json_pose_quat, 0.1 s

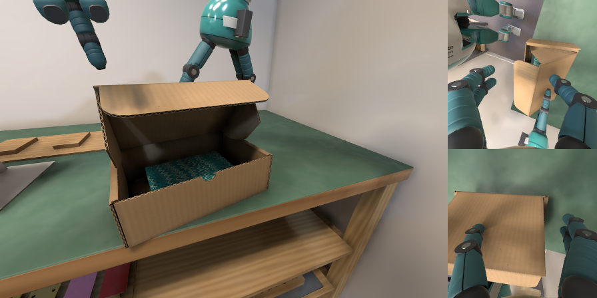R 511 -131 1006, 10 13 -99, 28 -96 -10, 126, tips 0 -74 146, 12 73 146, -12 73 147. L 410 23 1088, -22 -20 -95, 95 18 -26, 90, tips 0 55 145, 12 -53 146, -12 -53 147. Base. Head -20 25. Camera 195 -31 1060, 85 -31 -42, -34 -94 0
{"right": {"position": [0.511, -0.131, 1.006], "rotation": [0.060, -0.987, -0.137, -0.058], "gripper": 0.126, "thumb": [0.000, -0.074, 0.146], "index": [0.012, 0.073, 0.146], "middle": [-0.012, 0.073, 0.147]}, "left": {"position": [0.410, 0.023, 1.088], "rotation": [0.021, -0.623, -0.767, 0.150], "gripper": 0.090, "thumb": [0.000, 0.055, 0.145], "index": [0.012, -0.053, 0.146], "middle": [-0.012, -0.053, 0.147]}, "base": [0.000, 0.000, 0.000], "head": [-0.344, 0.437]}

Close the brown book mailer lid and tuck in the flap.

{"right": {"position": [0.506, -0.133, 1.001], "rotation": [0.059, -0.987, -0.135, -0.058]}, "left": {"position": [0.412, 0.019, 1.081], "gripper": 0.089, "thumb": [0.000, 0.054, 0.145], "index": [0.012, -0.053, 0.147], "middle": [-0.012, -0.052, 0.147]}}
